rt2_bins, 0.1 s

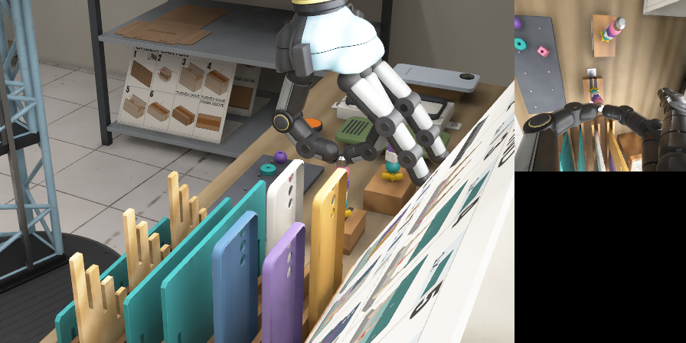R 779 97 111, 19 6 -98, 94 29 20, 6, tips 0 -16 158, 30 104 172, 0 13 161, -30 104 171. Camera 1310 -550 531, -64 61 -47, 69 72 0

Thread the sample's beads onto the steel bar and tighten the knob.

0 128 128 128 127 128 126 255 128 129 128 128 128 128 128 127 128 128 127 129
